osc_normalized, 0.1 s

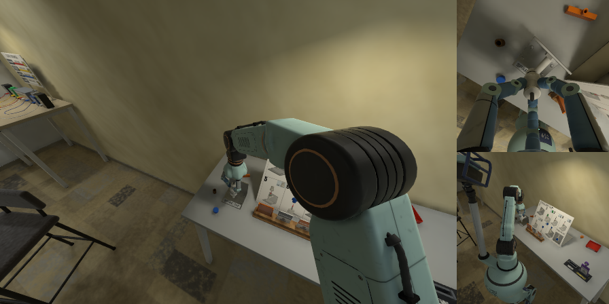R 477 259 114, 0 1 -100, -9 -100 -1, 21, tips 0 -20 146, 16 8 146, -16 9 145. Base. Camera 57 222 666, 76 11 -65, 15 -99 0

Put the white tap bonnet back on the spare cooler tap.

[0.000, 0.000, 0.000, 0.008, 0.007, -0.313, 0.92, 0.000, 0.000, 0.000, 0.000, 0.000, 0.000, 0.000, 0.000, 0.000, 0.000, 0.000, 0.000]
